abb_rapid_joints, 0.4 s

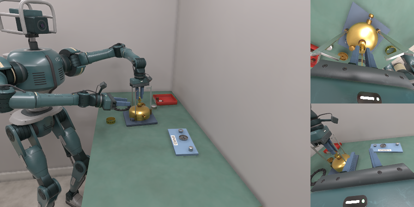R joints 89 25 -102 98 -3 -19 -85, 561 98 202, 58 79 -21, 81 -59 0, 40. L joints 112 52 -115 89 -77 83 4, 502 314 150, 0 0 -100, -49 -87 0, 18. Torso joints 408. Base. Camera 1127 -662 590, -43 82 -38, 88 48 4
T_ROB_R: MoveAbsJ [88.7,24.9,-102.5,98.1,-3.5,-19.5,-85.3], vmax, fine, tool0;
T_ROB_R: g_MoveTo 39.8;
T_ROB_L: MoveAbsJ [111.5,52.0,-114.6,89.4,-76.9,83.2,4.4], vmax, fine, tool0;
T_ROB_L: g_MoveTo 18.4;
Set_torso [408.0];
Set_base [0.0,0.0,0.0];

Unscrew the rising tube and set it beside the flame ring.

T_ROB_L: MoveAbsJ [108.8,52.9,-110.4,89.6,-78.8,84.8,-51.6], vmax, fine, tool0;
